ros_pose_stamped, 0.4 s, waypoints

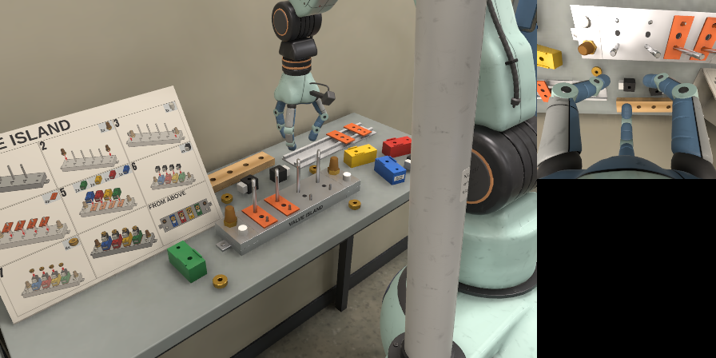R 409 -39 134, -2 1 -100, 47 88 0, 54, tips 0 -35 147, 30 18 147, -30 18 147. Base. Camera -241 555 586, 66 -52 -54, -63 -77 -3
pose: {position: {x: 0.4087, y: -0.0391, z: 0.1340}, orientation: {x: -0.242, y: -0.970, z: 0.000, w: 0.009}}
gripper: {position: 0.0538}
thumb: {thumb_x: 0.0000, thumb_y: -0.0349, thumb_z: 0.1467}
index: {index_x: 0.0303, index_y: 0.0176, index_z: 0.1471}
middle: {middle_x: -0.0300, middle_y: 0.0177, middle_z: 0.1469}
base: {forward: 0.0000, left: 0.0000, turn_left: 0.000}

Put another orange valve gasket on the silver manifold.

pose: {position: {x: 0.4650, y: -0.1680, z: 0.1091}, orientation: {x: -0.251, y: -0.968, z: -0.001, w: 0.005}}
gripper: {position: 0.0541}
thumb: {thumb_x: 0.0000, thumb_y: -0.0348, thumb_z: 0.1467}
index: {index_x: 0.0302, index_y: 0.0175, index_z: 0.1471}
middle: {middle_x: -0.0305, middle_y: 0.0181, middle_z: 0.1468}
base: {forward: -0.0001, left: 0.0001, turn_left: 0.000}
